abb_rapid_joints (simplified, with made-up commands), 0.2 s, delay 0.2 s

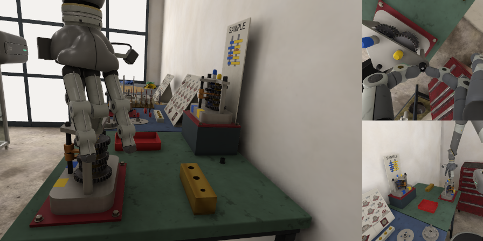R joints 26 27 -23 129 14 31 -3, 343 -301 172, 0 -2 -100, 33 -94 2, 10, tips 0 -18 158, 30 107 170, 0 16 161, -30 103 173. Torso joints 886. Base. Camera 356 -711 300, 37 89 -25, 93 -37 8
MoveAbsJ [25.7,27.3,-23.1,128.6,14.3,31.2,-3.4], v10, fine, tool0;
g_MoveTo 10.0;
Set_thumb [0.0,-17.7,158.2];
Set_index [30.3,107.0,170.4];
Set_middle [0.0,15.6,161.3];
Set_ring [-30.3,103.0,172.5];
Set_torso [886.3];
Set_base [0.0,0.0,0.0];

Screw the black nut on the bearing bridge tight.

MoveAbsJ [38.9,25.6,-9.0,128.7,2.4,29.3,-42.3], v300, fine, tool0;
g_MoveTo 14.7;
Set_thumb [0.0,-19.7,158.2];
Set_index [30.3,120.1,160.8];
Set_middle [0.0,17.4,160.2];
Set_ring [-30.3,116.7,163.3];
